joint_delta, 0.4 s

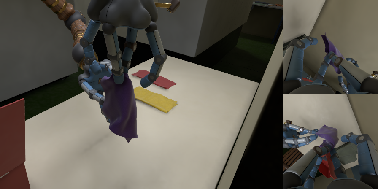R joints 6 85 -77 71 81 -101 144, 753 95 393, 0 0 -100, 17 -99 0, 0, tips 0 -10 181, 58 0 179, 1 7 183, -58 0 179. L joints 88 50 -120 122 -15 -19 -33, 688 168 256, 87 -47 -17, 48 88 0, 0, tips 0 3 181, 70 0 183, -3 -13 183, -74 0 184. Torso joints 453. Base. Camera 1001 -267 598, -40 77 -50, 85 51 9

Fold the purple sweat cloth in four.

R503484495512497519385500t500527482i500500500m499460473r500500500 L440669509490623569515501t500475484i494500498m503539472r507500498 B500500500
